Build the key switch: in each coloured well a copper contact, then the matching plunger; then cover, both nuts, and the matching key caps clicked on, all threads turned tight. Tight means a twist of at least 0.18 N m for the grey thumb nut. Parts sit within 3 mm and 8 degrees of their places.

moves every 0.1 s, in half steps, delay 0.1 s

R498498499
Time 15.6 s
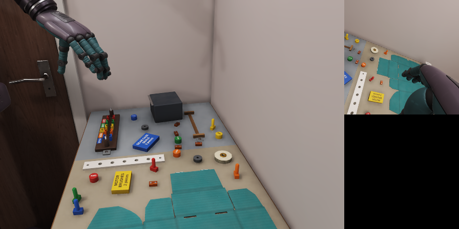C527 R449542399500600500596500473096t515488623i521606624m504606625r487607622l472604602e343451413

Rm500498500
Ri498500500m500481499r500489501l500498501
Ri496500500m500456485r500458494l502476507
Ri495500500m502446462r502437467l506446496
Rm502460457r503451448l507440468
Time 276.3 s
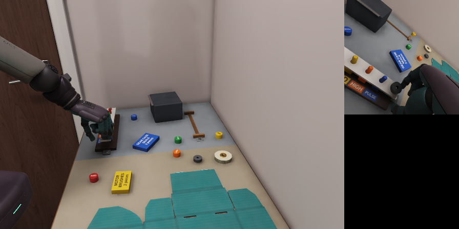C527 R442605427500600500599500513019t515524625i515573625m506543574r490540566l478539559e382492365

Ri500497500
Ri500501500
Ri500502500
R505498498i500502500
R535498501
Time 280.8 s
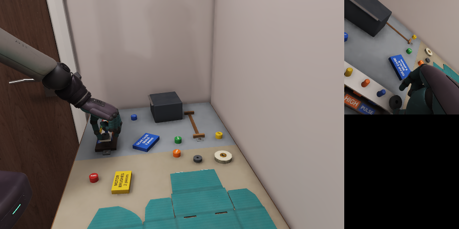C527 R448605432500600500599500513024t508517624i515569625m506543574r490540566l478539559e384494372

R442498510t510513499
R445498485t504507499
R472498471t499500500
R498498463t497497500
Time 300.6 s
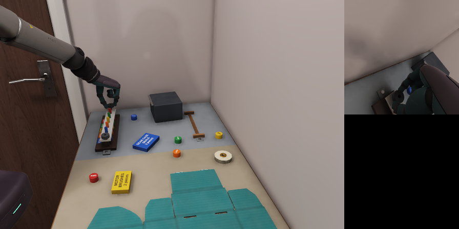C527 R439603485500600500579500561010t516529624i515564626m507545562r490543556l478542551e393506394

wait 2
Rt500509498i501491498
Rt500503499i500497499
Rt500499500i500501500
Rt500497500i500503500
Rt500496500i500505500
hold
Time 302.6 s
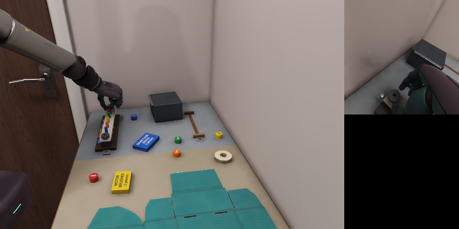C527 R441604482488595527591500542018t515524624i515570626m506544573r490540564l479539559e392503390

R498500517
R482498524
R480498532
R483498540t505501501
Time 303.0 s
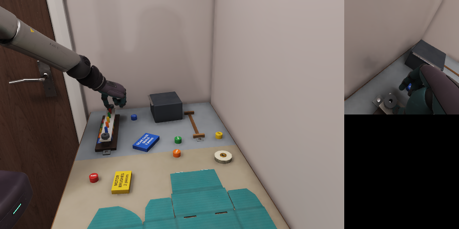C527 R443604484488596527591500542019t511523624i515570626m506543574r490540566l479539560e393504391

R484500541t509504501
R462500519t511509501
R443500490t508512500
R452498470t502506499
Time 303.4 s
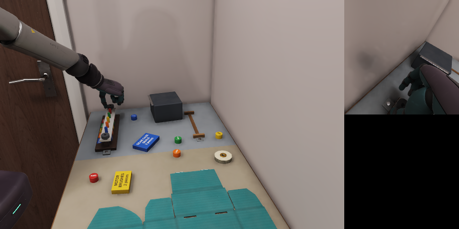C527 R440604489487595527591500542024t514517625i515570626m506543574r490540566l478539560e392506395

R482496464t498500499
R509498464t497498500
R516500463
R513500455
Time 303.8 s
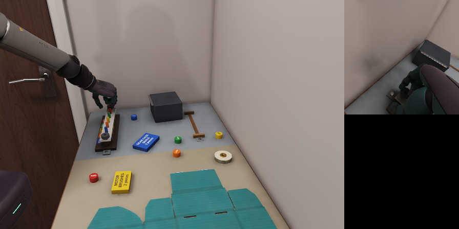C527 R435604486488595528591500542018t517525624i516573626m506544574r490540566l479539560e388503392

R512500457t499499500i499493499
R534500481i499492498
R557500510i500492499
R546500529i500498500
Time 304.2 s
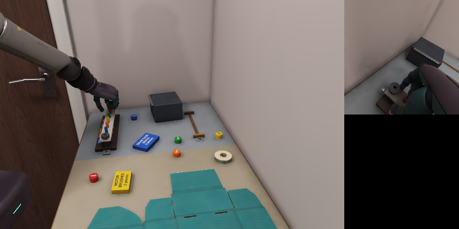C527 R437604480488595527591500542018t515524625i515572626m506544574r490540566l479539560e389502389

R516500530i500501501
R490498531i500502500
R482498533
R485498540t505503500
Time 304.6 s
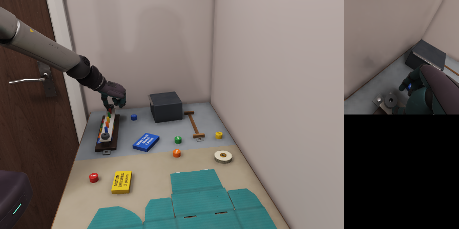C527 R443604484487596527591500542019t511522625i515569626m506544574r490540566l479539560e393504392

R485498540t508505500
R463498517t510510499
R443498490t507512498
R452498470t502506499
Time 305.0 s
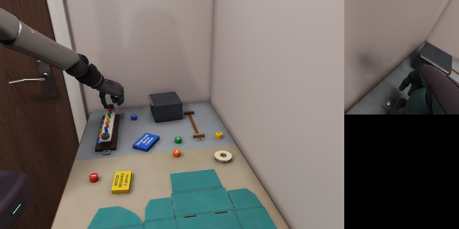C527 R440604490487595527591500542020t516521625i515569625m506544574r490540566l479539560e392506395

R482498464t498500500
R509500464t497498501
R518500462t498497501
R516500454
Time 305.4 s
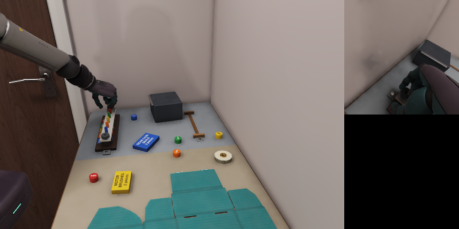C527 R434604486488595528591500542018t516526624i516573626m506544574r490540566l479539560e387503392

R512500457i499493499
R533500483i500492499
R556500512
R547500527i500498500
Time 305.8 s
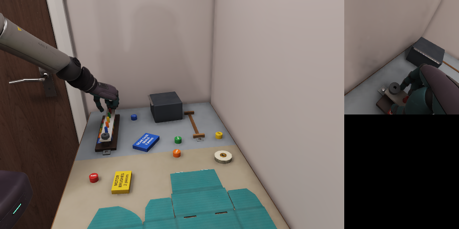C527 R438604480488595527591500542018t515523625i515570625m506544574r490540566l479539560e388502389

R516500530i500501500
R491498529
R482498533
R485498540t504503499i500501500
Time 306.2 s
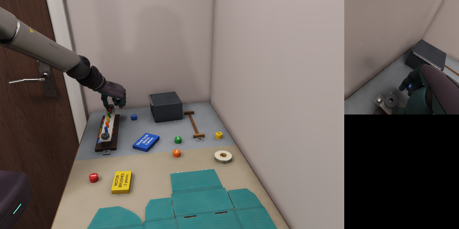C527 R443604484487595527591500542020t513521625i515569625m506544574r490540566l479539560e393504392

R484498541t508505499
R462498519t510510499
R443498490t508513499
R453498468t502507499
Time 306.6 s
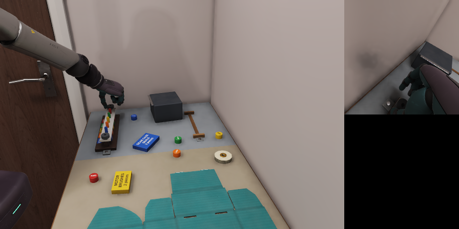C527 R440605490487595527591500542021t516521624i515570625m506544574r490540566l479539560e392506395

R482496464t498500500
R509500464t497497501
R516500463
R515500456i499496500
